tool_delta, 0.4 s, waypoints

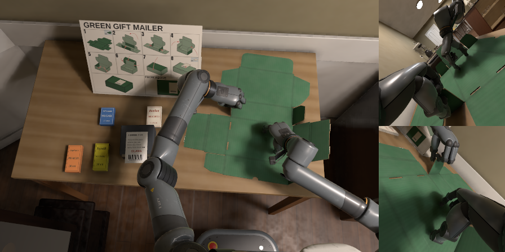R 285 1195 382, -1 100 0, -26 -1 97, 45, tips 17 5 123, 27 89 125, 6 44 75, -13 40 66. L 158 1154 504, 42 91 7, -89 40 21, 2, tips 17 -19 108, 23 -32 83, 6 -44 75, -13 -40 67. Base. Camera 1213, -1 94 35, 100 2 0

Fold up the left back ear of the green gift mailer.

R499499517498499501485t505511501i500500500m500500500r500500500 L500468534471501500499t499499499i500499501m500500499r500500500 B500500499
